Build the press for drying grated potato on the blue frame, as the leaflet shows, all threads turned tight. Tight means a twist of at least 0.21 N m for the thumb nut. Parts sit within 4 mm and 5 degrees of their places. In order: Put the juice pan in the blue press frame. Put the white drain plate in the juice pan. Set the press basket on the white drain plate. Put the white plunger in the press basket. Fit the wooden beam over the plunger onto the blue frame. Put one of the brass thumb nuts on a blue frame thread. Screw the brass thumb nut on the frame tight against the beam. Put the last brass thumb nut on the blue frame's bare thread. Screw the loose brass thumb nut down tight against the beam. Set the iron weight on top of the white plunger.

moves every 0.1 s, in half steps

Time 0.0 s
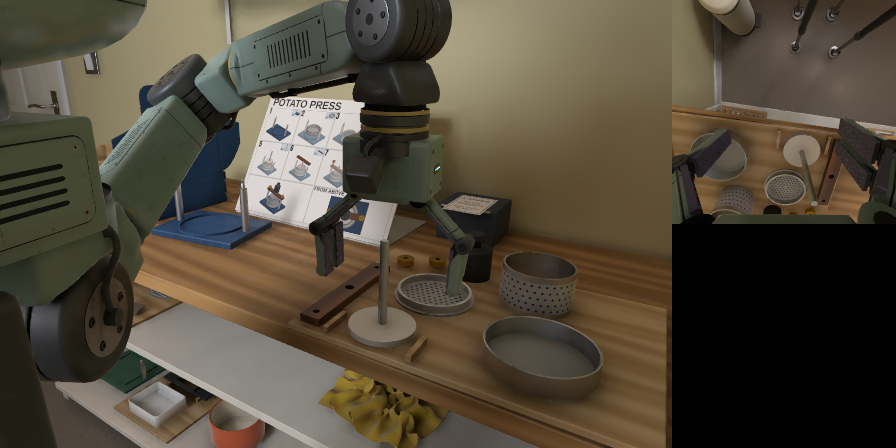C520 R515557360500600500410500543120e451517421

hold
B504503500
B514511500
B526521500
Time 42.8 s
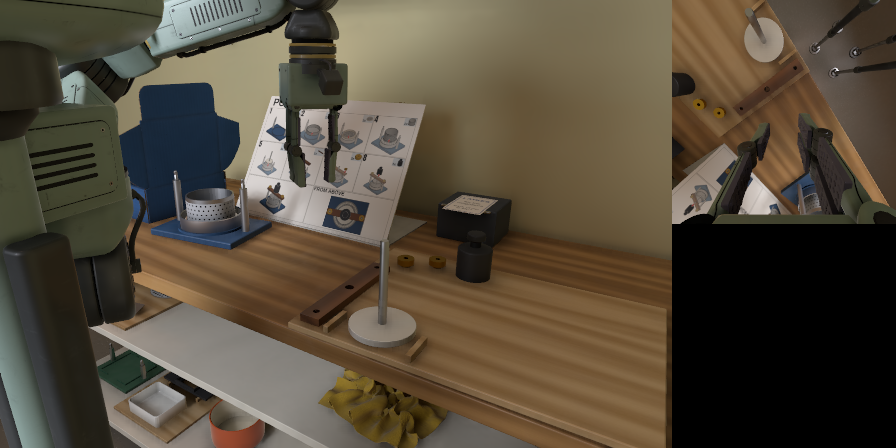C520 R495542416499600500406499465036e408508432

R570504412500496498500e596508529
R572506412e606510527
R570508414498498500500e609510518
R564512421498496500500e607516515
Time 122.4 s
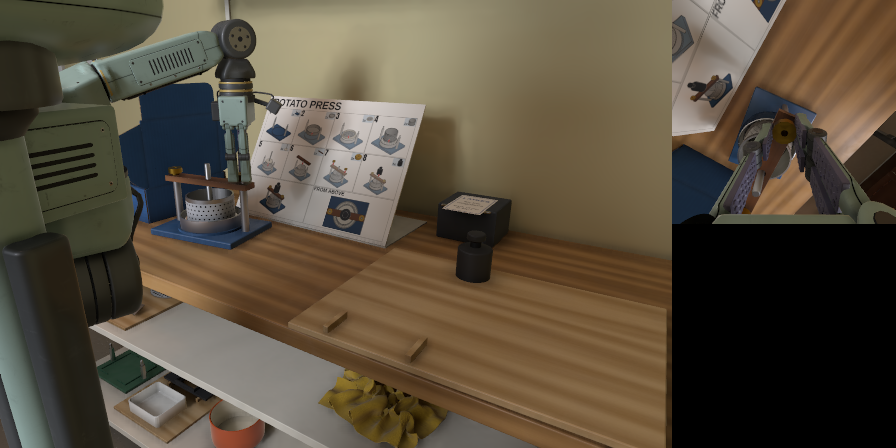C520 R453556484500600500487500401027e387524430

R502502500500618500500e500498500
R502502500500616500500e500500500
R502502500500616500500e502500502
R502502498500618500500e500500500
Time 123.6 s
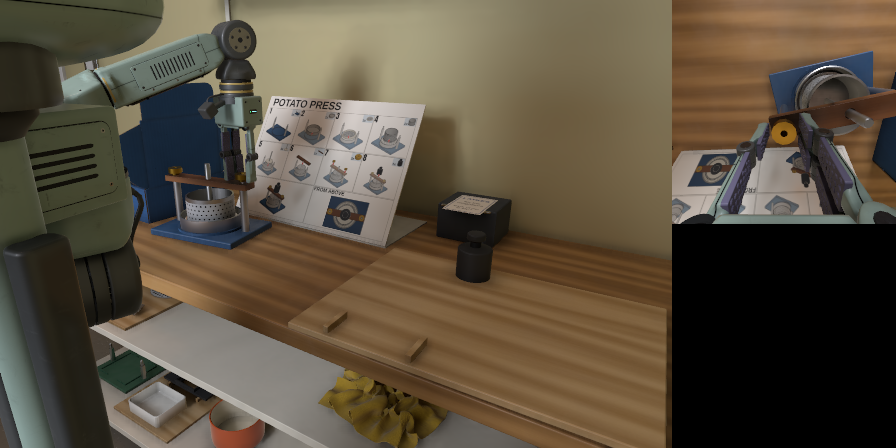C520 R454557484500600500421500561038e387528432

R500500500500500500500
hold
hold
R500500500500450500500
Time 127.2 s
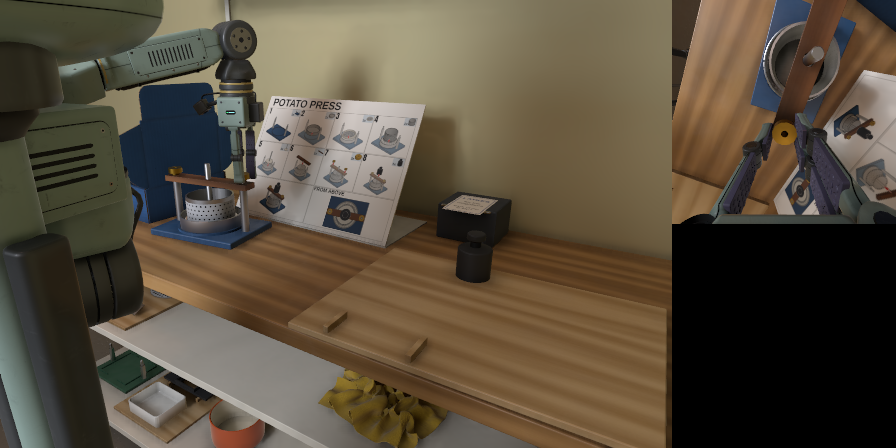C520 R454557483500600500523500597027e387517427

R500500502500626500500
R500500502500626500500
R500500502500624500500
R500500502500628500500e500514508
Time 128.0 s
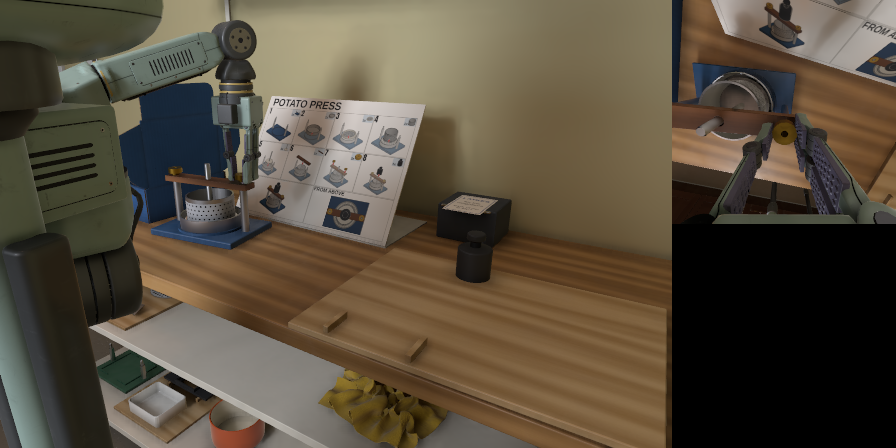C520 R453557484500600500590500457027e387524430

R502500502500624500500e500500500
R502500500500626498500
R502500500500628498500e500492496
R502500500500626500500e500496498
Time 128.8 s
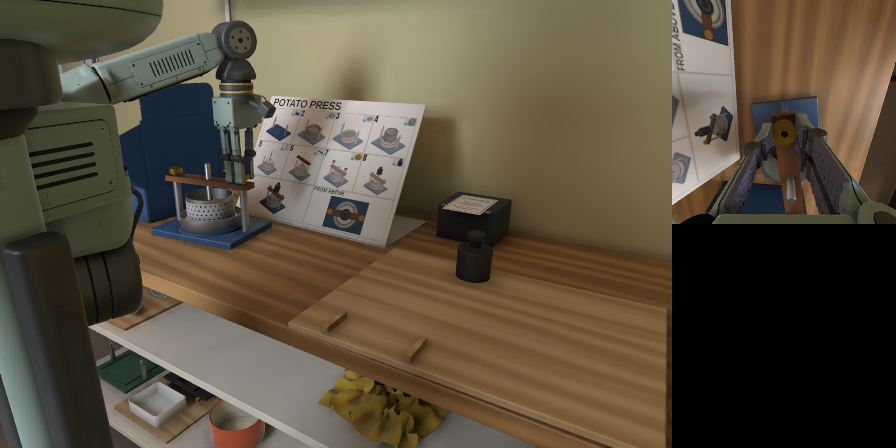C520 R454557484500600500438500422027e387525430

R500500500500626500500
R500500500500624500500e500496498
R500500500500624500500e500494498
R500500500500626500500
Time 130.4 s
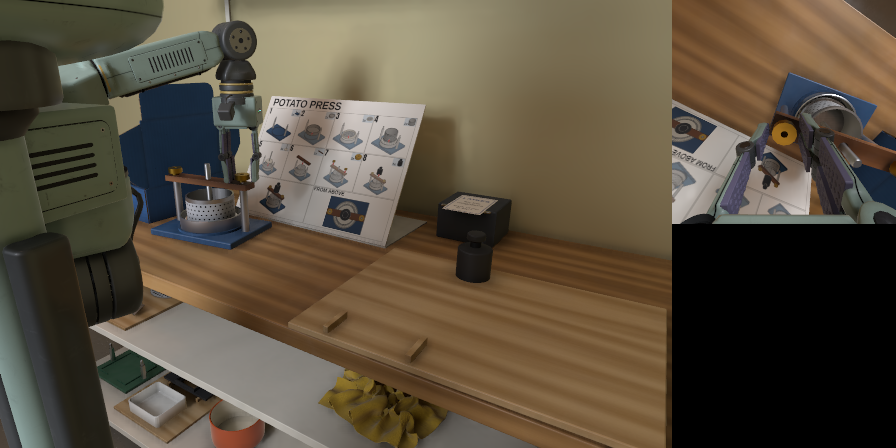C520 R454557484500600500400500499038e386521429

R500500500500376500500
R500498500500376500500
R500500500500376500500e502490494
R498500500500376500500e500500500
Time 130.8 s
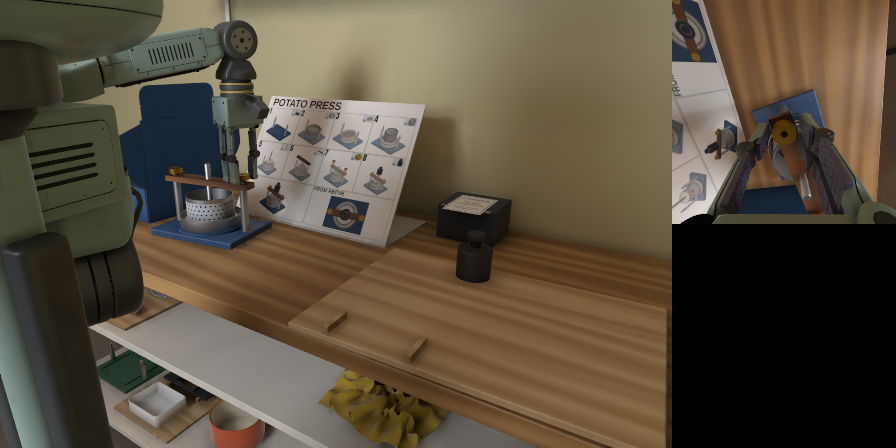C520 R454557484500600500437500422038e387515426

R500500500500376500500e498506502
R500498500500376500500e500498498
R500500500500376500500e500502500
R500500500500374500500e500498498
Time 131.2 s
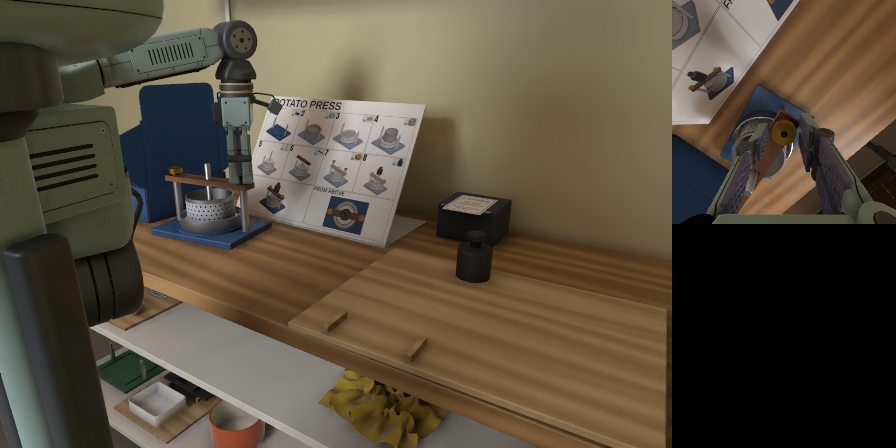C520 R454557484500600500521500402038e387515426

R500500500500376500500e498502500
R500500500500376500500e500496498
R500500500500374500500e500502502
R500500500500374500500e500506504
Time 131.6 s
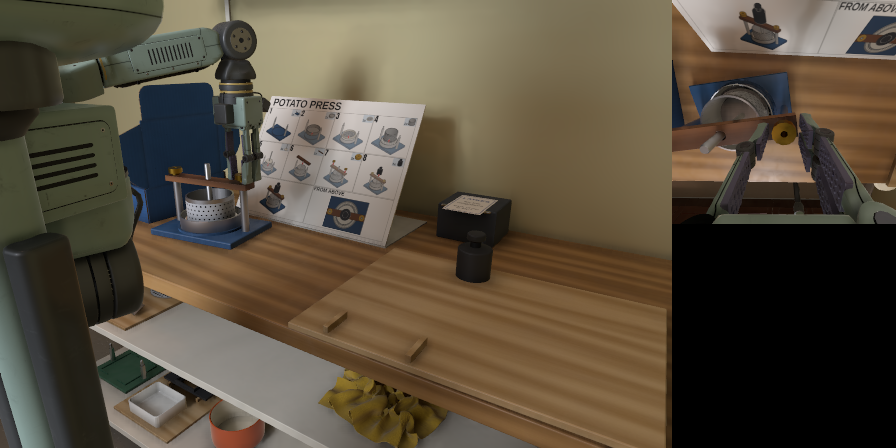C520 R454557484500600500590500455038e387515426

R500500500500376500500e500502502
R500502500500376500500e500502502
R500500500500376500500e500498500
R500500500500376500500e500502500
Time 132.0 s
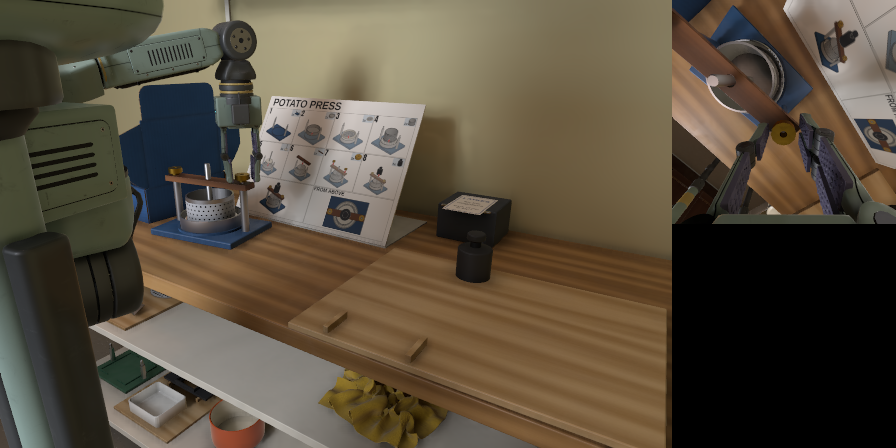C520 R454557484500600500591500541038e387516426

R500500500500378500500e500498498
R500500500500374500500e500502502
R500500500500374500500e502496500
R500500500500386500479
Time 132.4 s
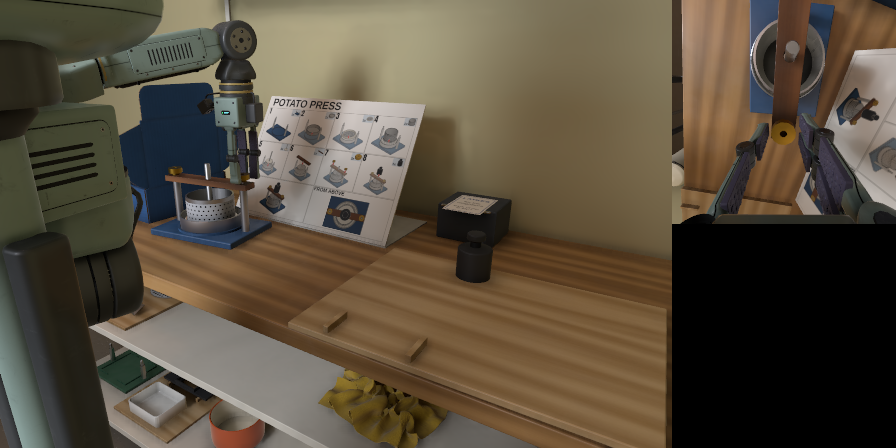C520 R454557484500600500525500597038e387515426

R500500500500428500500
R500498500500472500500
hold
hold
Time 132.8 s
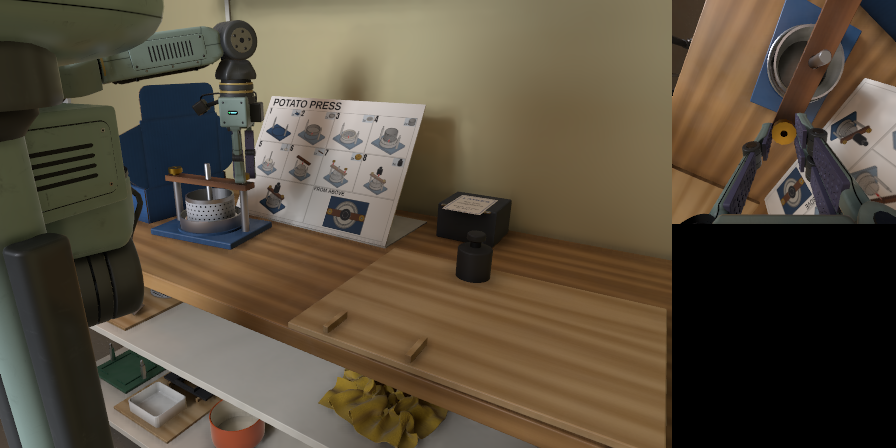C520 R454557484500600500503500600027e387513424

hold
hold
hold
R500500500500550500500
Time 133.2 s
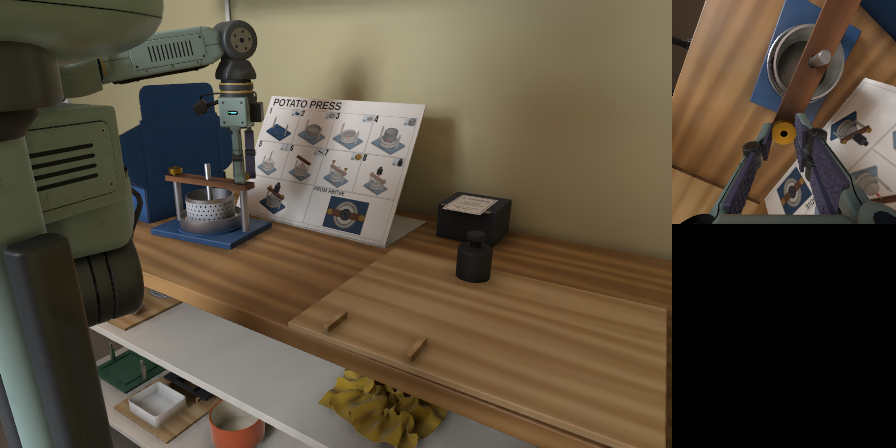C520 R454557484500600500507500600027e387513424

R500502500500598500500
R500500500500620500500
R500500500500626500500
R500500502500624500500e499540520
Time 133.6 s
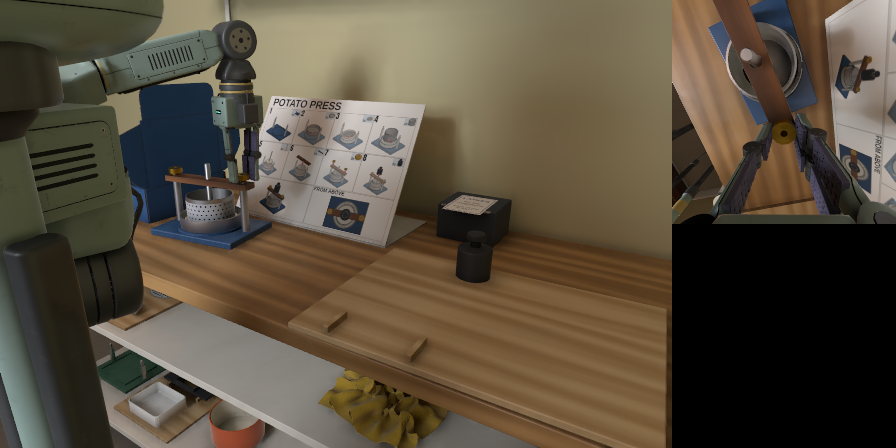C520 R454557483500600500580500560027e386519428

R500500502500622500500
R500500502500622500500e501524512
R500500502500624500500e500504502
R500500502500624500500
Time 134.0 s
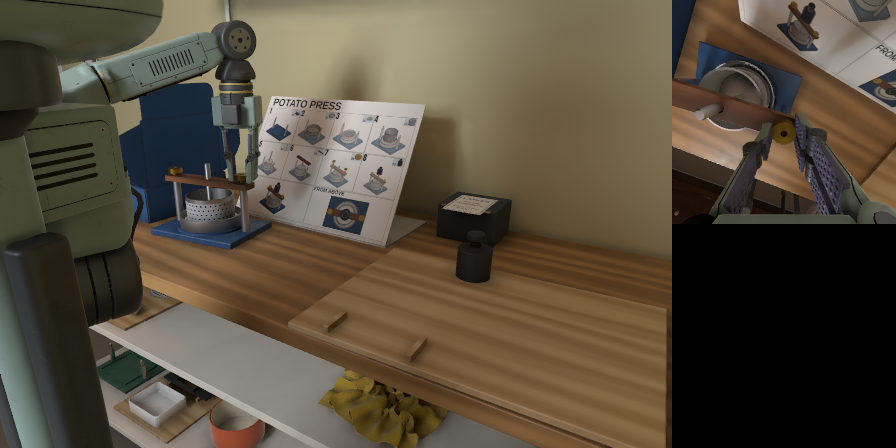C520 R454557483500600500597500476027e386524430

R500500502500626500500e502494498
R500500502500624500500
R500500502500622500500e500496498
R500500502500624500500e500498500
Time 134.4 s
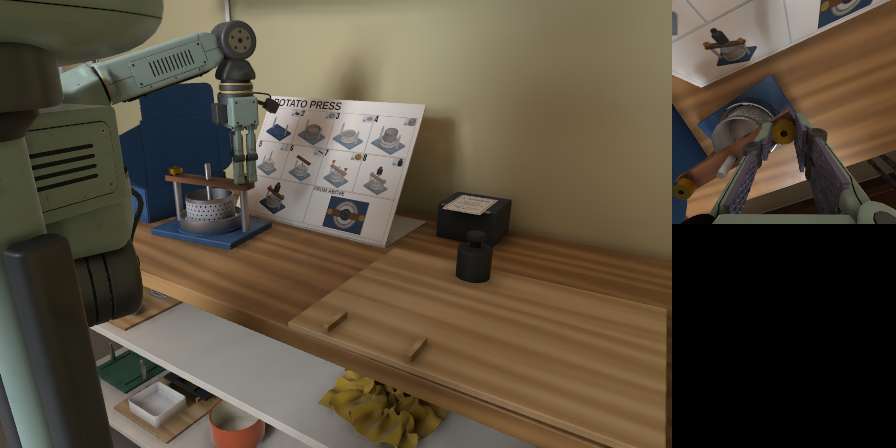C520 R453557483500600500543500410027e387525430

R502500502500626500500e500500500
R502500502500624500500e500496498
R502500500500624500500
R500500500500626500500e500498498
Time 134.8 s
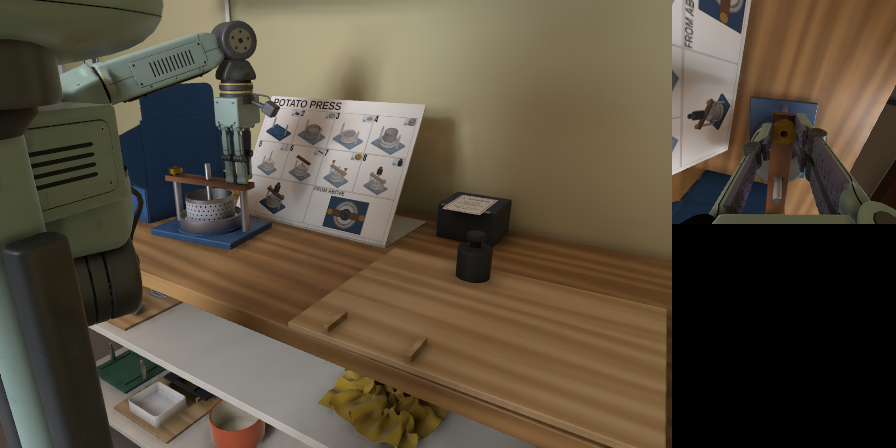C520 R453557484500600500456500410027e387525430

R500500500500622500500e500498498
R500500500500624500500e500496498
R502500500500624500500e500496498
R502500500500624500500
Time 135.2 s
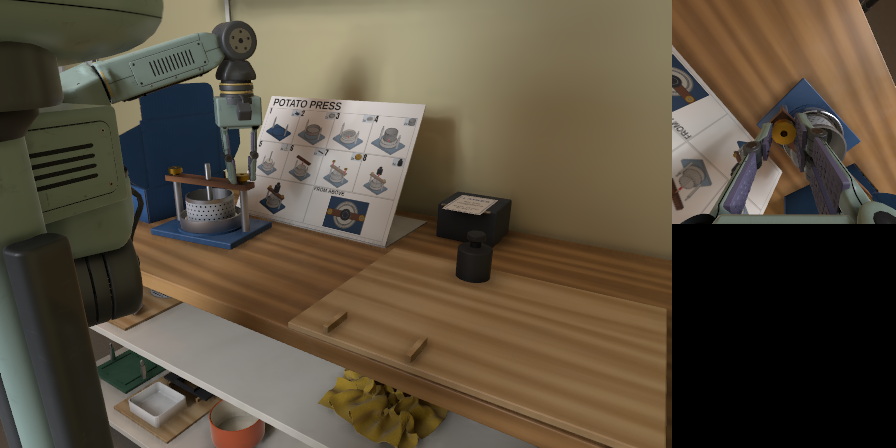C520 R454557484500600500403500477027e387524430

R500500500500624500500e500498500
R500500500500624500500e500498500
R500500500500614500511
R500500500500576500500
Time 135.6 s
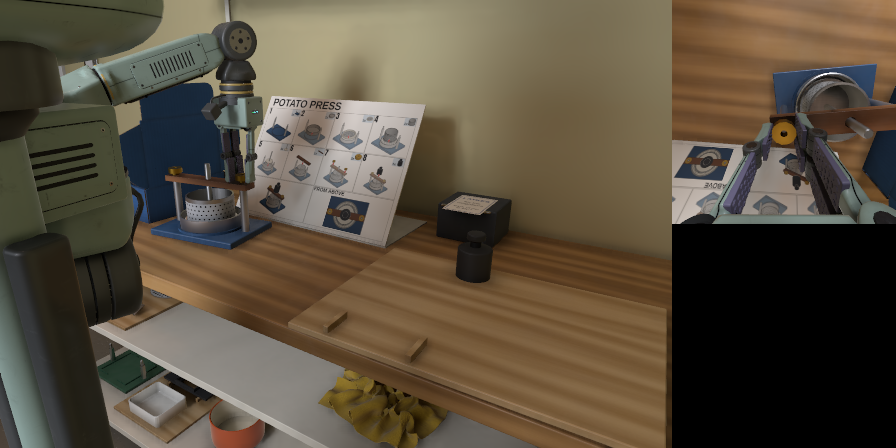C520 R454557484500600500418500557029e387526431

hold
R500500500500506500500
hold
hold
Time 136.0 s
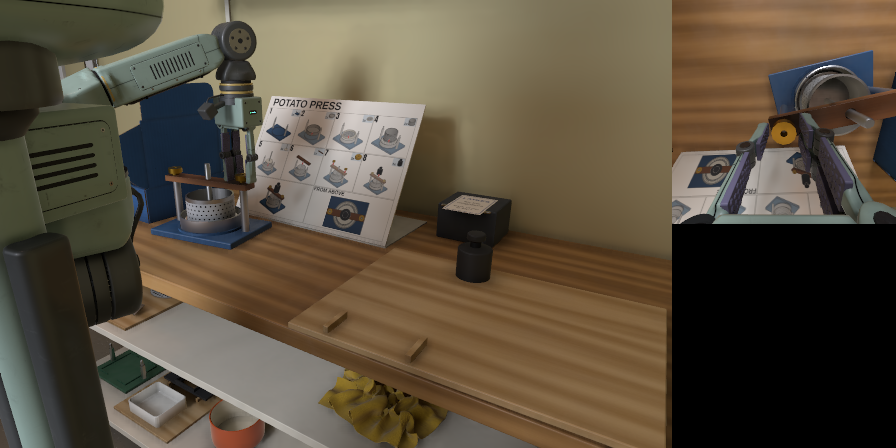C520 R454557484500600500421500562038e387527431

hold
R500500500500450500500
R500500500500400500500
R500500498500376500500
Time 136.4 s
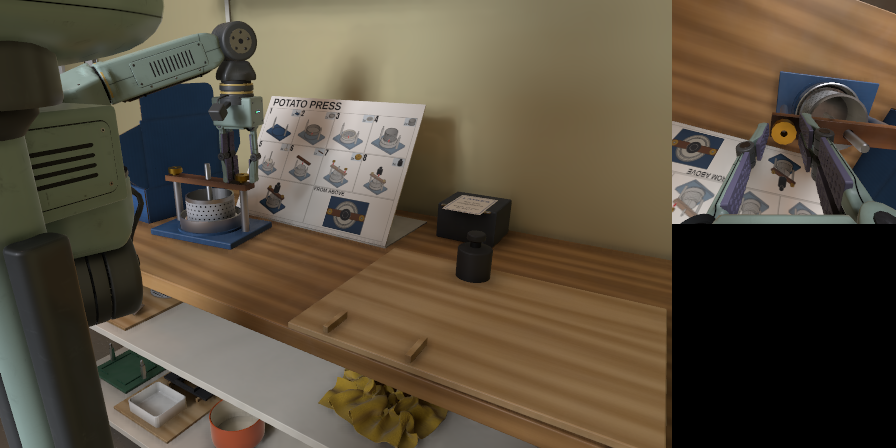C520 R454557484500600500402500522038e387525430

R500500500500376500500e499464482
R500500500500374500500
R500498500500376500500
R500500500500376500500
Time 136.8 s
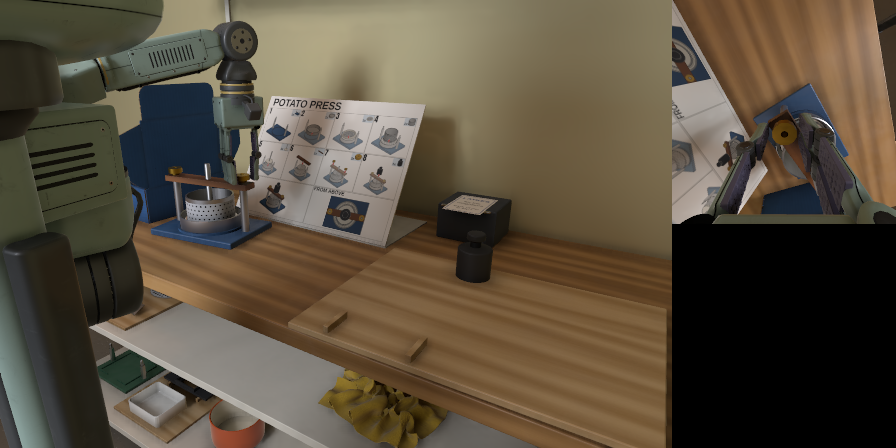C520 R454557484500600500422500437038e387517427

R500500500500376500500e502488494
R500500500500378500500e498502500
R500500500500376498500e498504500
R500500500500376500500e498500498
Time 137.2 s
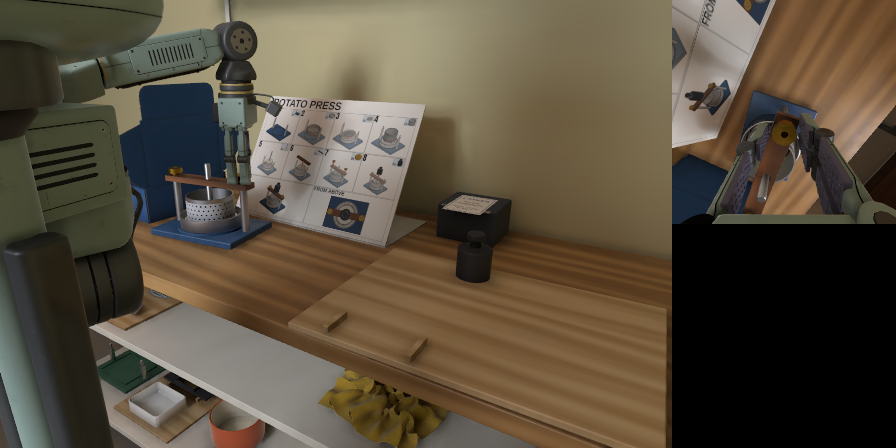C520 R454557484500600500500500400038e387516426

R500500500500376500500e500500500
R500500500500376500500e500500500
R498500500500376500500e498502500
R500500500500376500500e500500500
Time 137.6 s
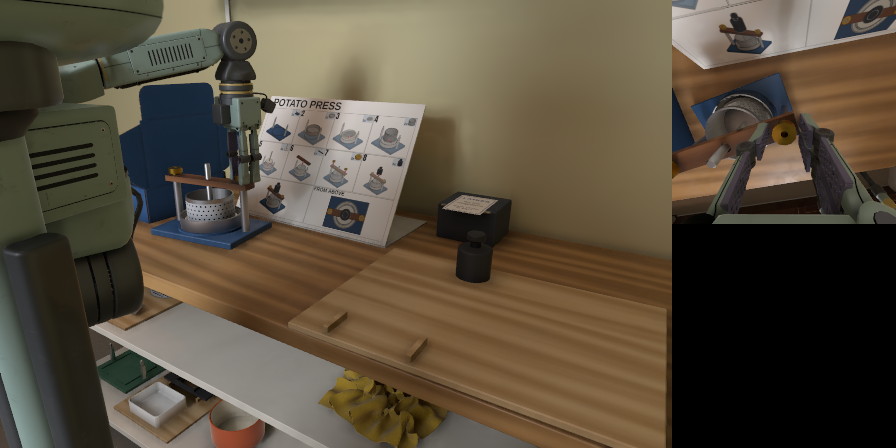C520 R453557484500600500577500436038e387516426

R500500500500376500500e500498500
R500500500500374500500e500498498
R500500500500376500500e500498500
R500500500500376500500e502498500
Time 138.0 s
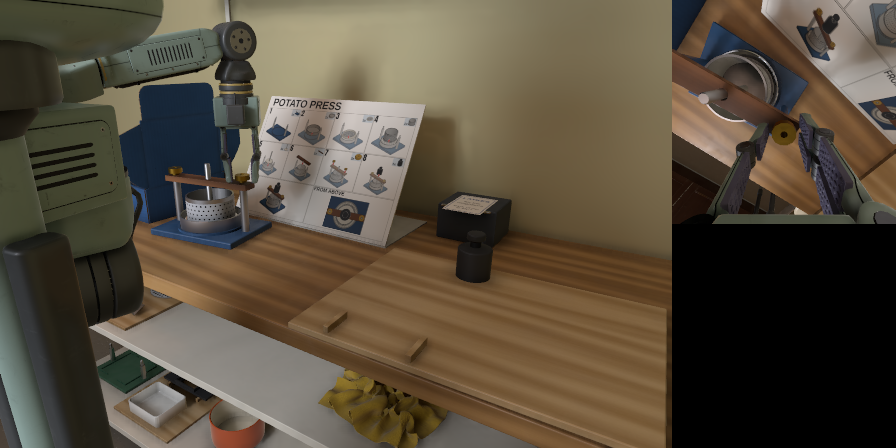C520 R454557484500600500598500521038e387515426

R500500500500376500500e502500502
R500500500500376500500e500508504
R500500500500374500500e500500500
R500500500500378500500e500502502
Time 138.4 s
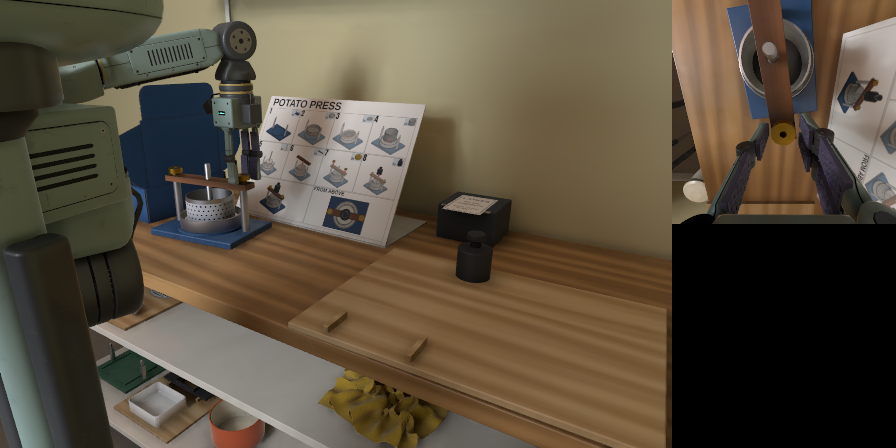C520 R453557484500600500546500589038e387516426

R500500498500384500479e500500500
R502500500500424500500
R500500500
R500500500500496500500
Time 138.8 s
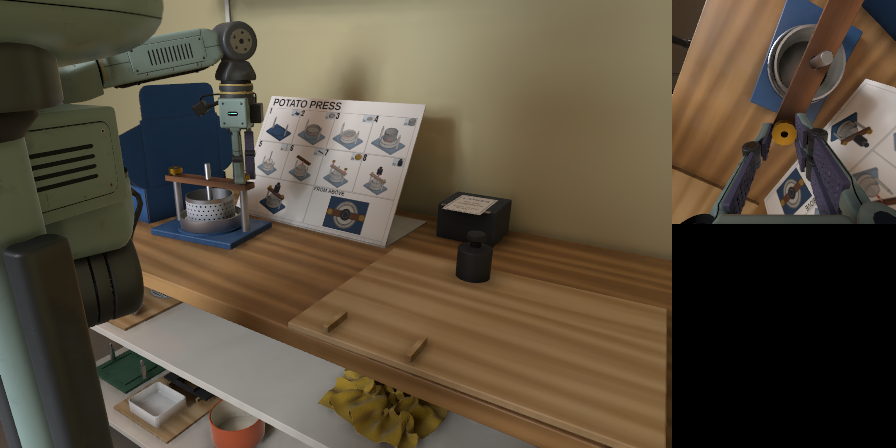C520 R453557483500600500503500600028e387515425

R500500502500500500500
hold
hold
hold
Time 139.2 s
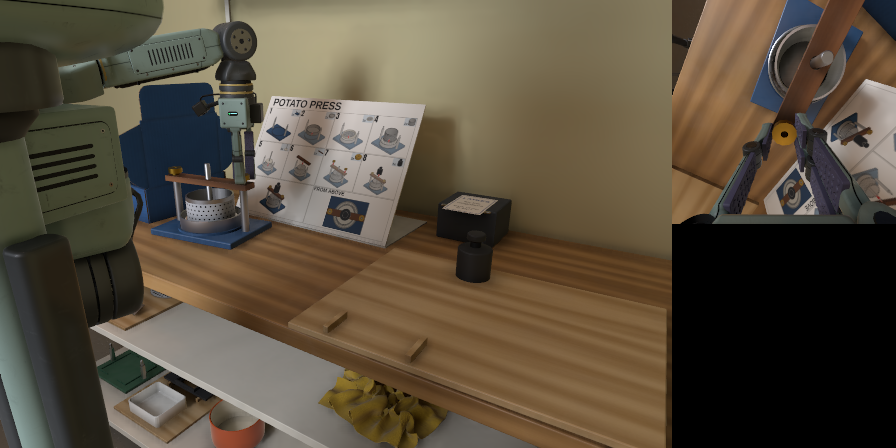C520 R453557483500600500502500600027e387515425

R500500502500550500500
R500500502500600500500
R500500502500624500500
R500500502500624500500
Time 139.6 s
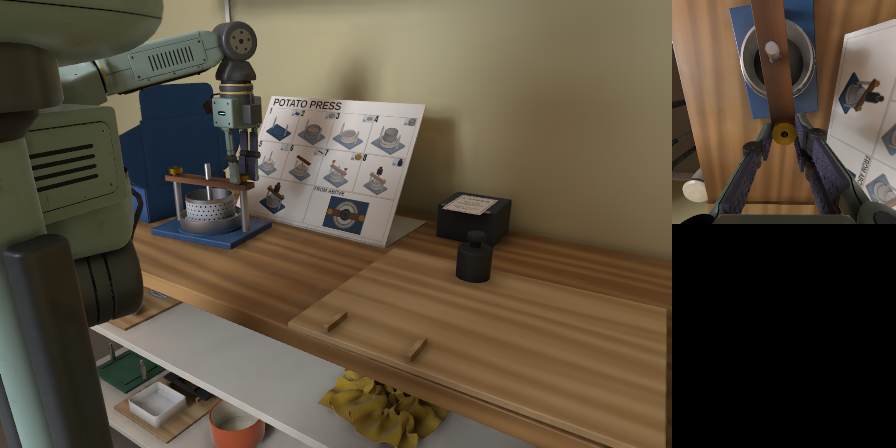C520 R453557483500600500563500578027e387519428

R502500502500626500500
R502500502500628500500
R502500502500628500500e500512506
R502500502500626500500
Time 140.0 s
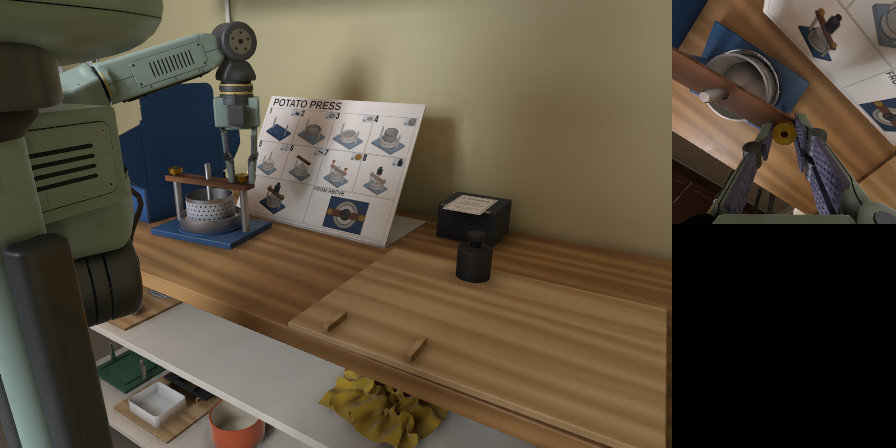C520 R453557484500600500600500499027e386525430

R502500500500626500500e500494498
R502500500500624500500
R502500500500626500500e500500500
R502500500498626500500e502496500
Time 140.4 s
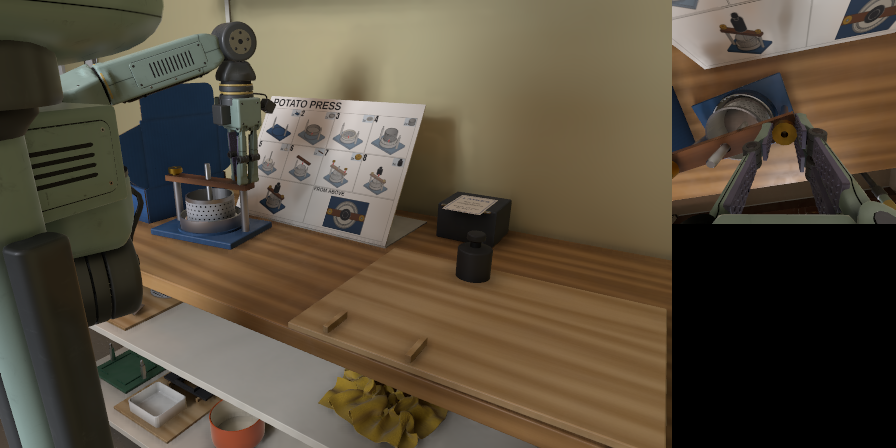C520 R453557484500600500562500421027e386525430

R500500500498624500500
R500500500500624500500e500496498
R500500500500624500500
R500500500498624500500e500492496
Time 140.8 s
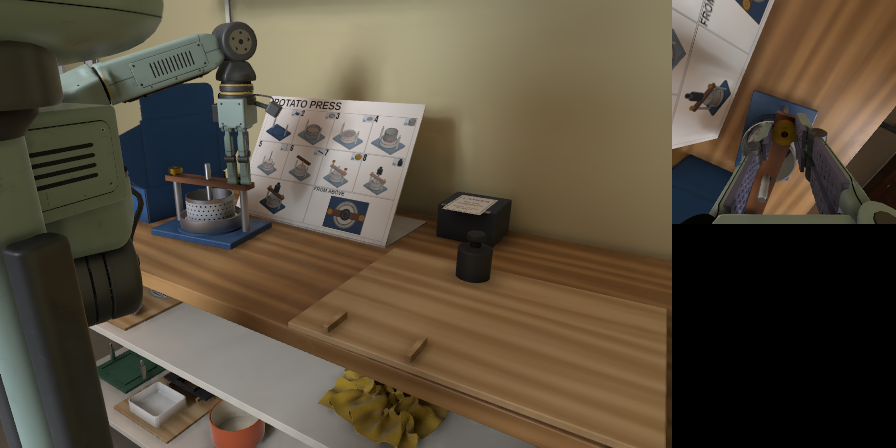C520 R454558484500600500477500403027e386525430

R500498500498622500500
R500498500500624500500e500502500
R500498500500624500500e500496498
R500498500500624500500
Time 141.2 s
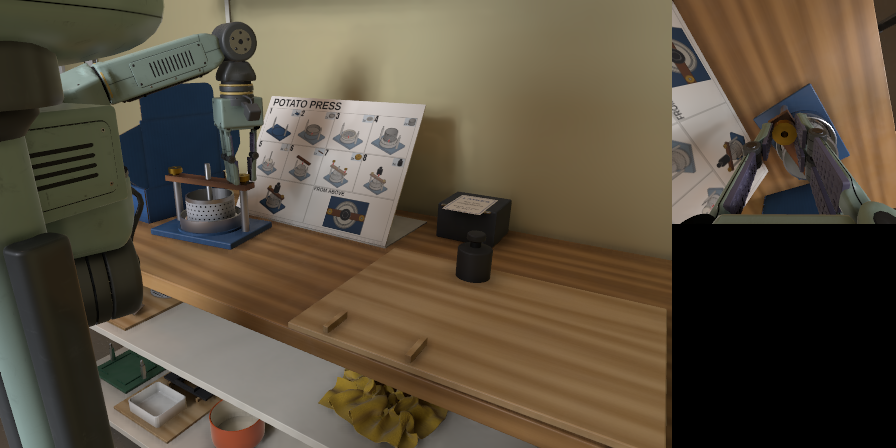C520 R454558484500600500410500456027e386525430

R500498500500622500500e500494498
R500498500500624500500
R500498500500622500500e500512504
R500498500500618500511
